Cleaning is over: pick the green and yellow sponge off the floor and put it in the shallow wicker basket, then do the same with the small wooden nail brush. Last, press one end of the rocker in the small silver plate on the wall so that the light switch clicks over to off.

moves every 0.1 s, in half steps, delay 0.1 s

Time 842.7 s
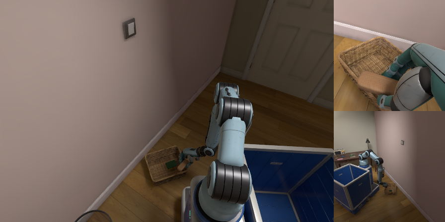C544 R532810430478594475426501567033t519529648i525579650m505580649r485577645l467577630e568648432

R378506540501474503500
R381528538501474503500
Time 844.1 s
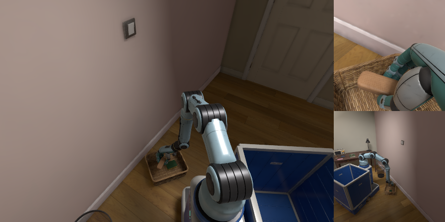C544 R497827442484594470411500546033t519529648i525579650m505580649r485577645l467577630e537668435

R500568496
R500588496
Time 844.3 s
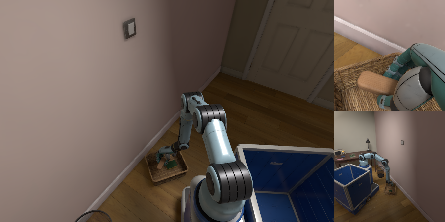C544 R497831441484594470411500546033t519529648i525579650m505580649r485577645l467577630e537673435

R501602494t498516496
R502600496
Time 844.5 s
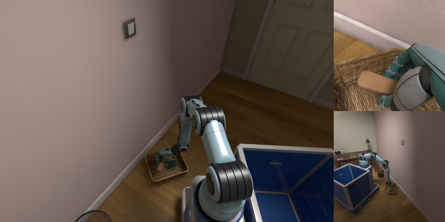C544 R497840441484594469411500546033t519529648i525579650m505580649r485577645l467577630e537682434

R501584498
R500566500
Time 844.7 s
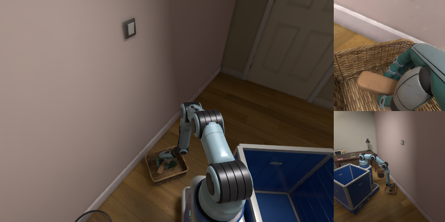C544 R497848441484594469411500546033t518528648i525579650m505580649r485577645l467577630e537690432

R500548500
R500536500
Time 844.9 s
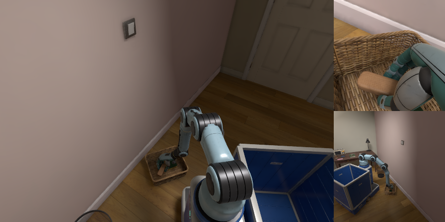C544 R497854441484594469411500546033t518528648i525579650m505580649r485577645l467577630e538695431

R501522498
hold
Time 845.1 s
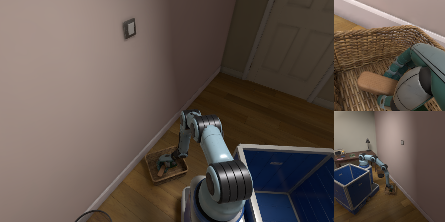C544 R497857441484594469411500546033t518528648i525579650m505580649r485577645l467577630e538698430

R500502500
hold
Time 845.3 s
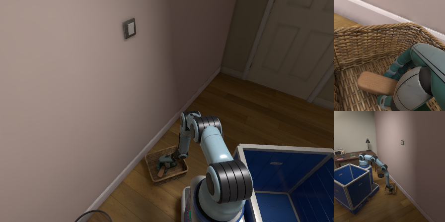C544 R497858441484594470411500546033t518528648i525579650m505580649r485577645l467577630e538698430

hold
R500500500t500508499i500495499m500498500r500498499
R500502500t501500500i500499500m500499500r500499500
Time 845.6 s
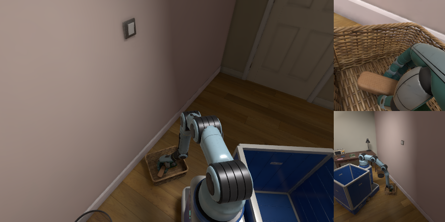C544 R497858441484594470411500546034t518528648i525579650m505580649r485577645l467577630e538698430

Rt500499500i500501500m500501500r500501500l500501500
hold
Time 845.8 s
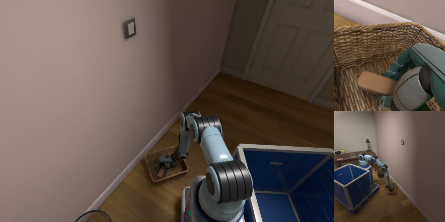C544 R497858441484594470411500546036t518526648i525580650m505581649r485578645l467578630e538699430

Rt499500500i500501500m500502500r500502500l500502500
R500494500i500502500m500502500r500502500l500502500
R500474500t500496500i500506500m500505500r500505500l500506500
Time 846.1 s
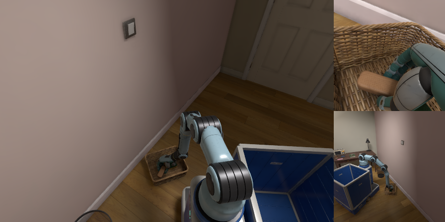C544 R497858441484594470411500546038t518526648i525581650m505582649r485579645l467579630e538699430

R499448502t500493500i500511500m500508500r500511499l500512500
R498416504501500503500t500493500m500508500r500512499l500514500
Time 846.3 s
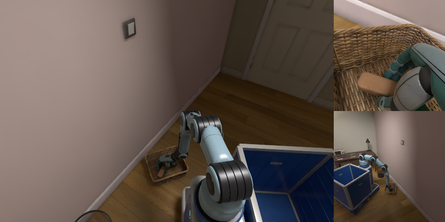C544 R497854441484594470411500546045t518523648i525586650m505586649r485584645l467584630e538695431

R498390504503502504500t500496500
R497372505503504506500t500499500
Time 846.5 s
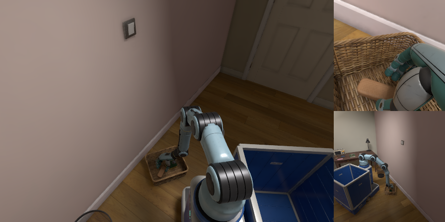C544 R496845441483594471411498547054t518519648i525592650m505591649r485592645l467593630e538686433

R497366505503504506500t500501500i500500499
R495364504504504509500
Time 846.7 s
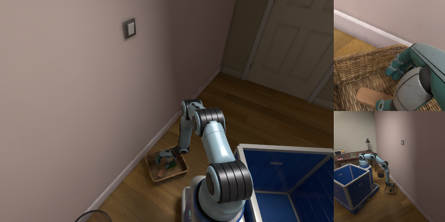C544 R496834442481594473412496548054t518519648i525592650m505591649r485592645l467594630e538674434

R495362506506504510500
R494362508506506510500
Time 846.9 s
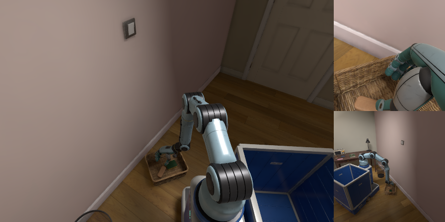C544 R496822442478594476413492549053t518520648i525591649m505591649r485593645l467594630e538663434

R494362511507508513500
R494364511508508515500
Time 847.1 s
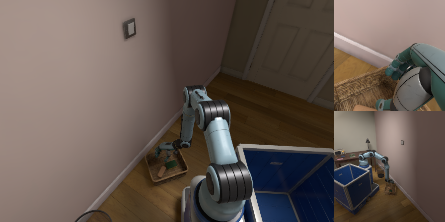C544 R495809444474594479415488551053t518520648i525591649m505591649r485593645l467594630e539652434

R495364509510508516500
R494364512510508516500
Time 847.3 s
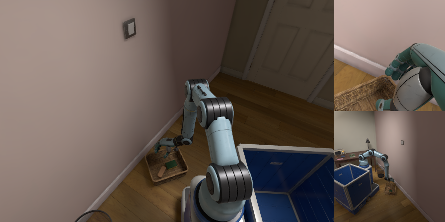C544 R494797445469594483417482552053t518520648i525591649m505591649r485593645l467594630e541642433

R494364512511510517500
R494364512510510519500
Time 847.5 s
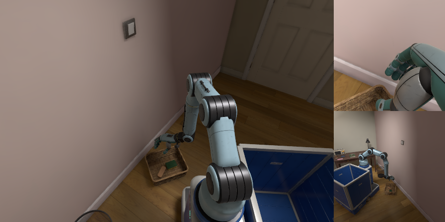C544 R493785446464593487419476554053t518520648i525591649m505591649r485593645l467594630e542632430

R494364511512510520500
R494364511512510520500
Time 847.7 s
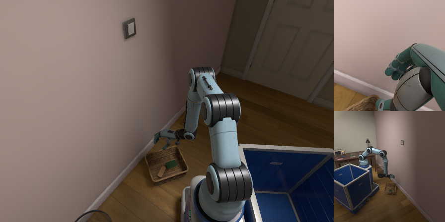C544 R493773447459591492423470556053t518520648i525591649m505591649r485593645l467594630e543623428

R494364511514510521500
R496364512513510523500
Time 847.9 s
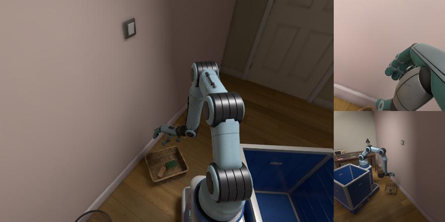C544 R492761448453588497426463557053t518520648i525591649m505591649r485593645l467594630e545615424

R496366512514510525500
R496366512514510525500
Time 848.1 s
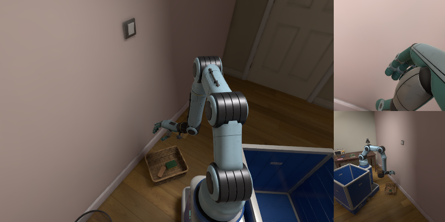C544 R491749449447585503431455557053t518520648i525591649m505591649r485593645l467594630e546607421

R496366512516510526500
R496366512516512526500
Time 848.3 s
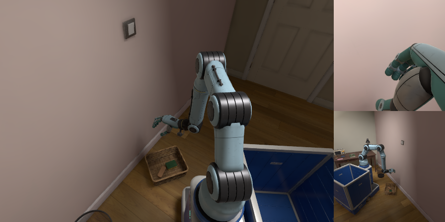C544 R491737451442581509436448557053t518520648i525591649m505591649r485593645l467594630e547600417

R497366510516512526500
R496366512516512526500
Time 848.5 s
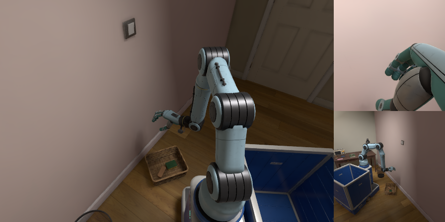C544 R490725452436575515443440556053t518520648i525591649m505591649r485593645l467594630e548594413

R498366512518510527500
R498366512518510527500
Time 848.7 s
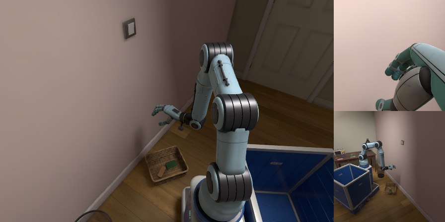C544 R490713453431569521450433555053t518520648i525591649m505591649r485593645l467594630e548588408

R498366512518510527500
R496366512518510527500
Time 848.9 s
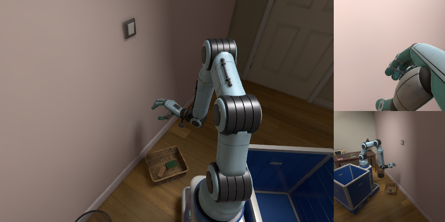C544 R490701454427563527457427553053t518520648i525591649m505591649r485593645l467594630e549582403

R496368512518510527500
R496368512518510527500
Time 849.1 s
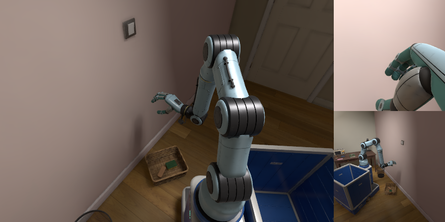C544 R489689456423555533464421550053t518520648i525591649m505591649r485593645l467594630e549577399

R496368512518510527500
R495366513519510528500
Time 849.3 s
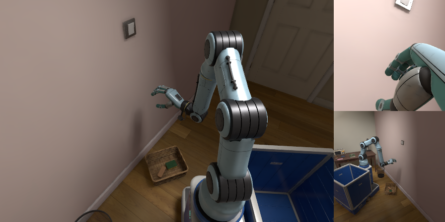C544 R489677457421547538472416547053t518520648i525591649m505591649r485593645l467594630e548572394

R495366513519510528500e490452454
R495366513519510528500
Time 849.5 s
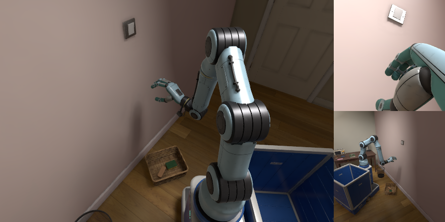C544 R488664458418539543480411542053t518520648i525591649m505591649r485593645l467594630e547568389

R495366513518510527500
R495366513518510527500
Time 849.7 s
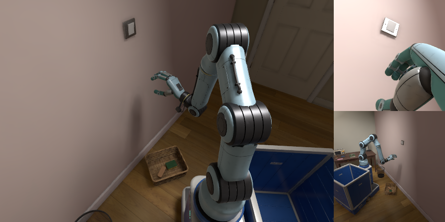C544 R488652459417530547489408538053t518520648i525591649m505591649r485593645l467594630e547564385

R495368513518508527500
R495370513518510527500
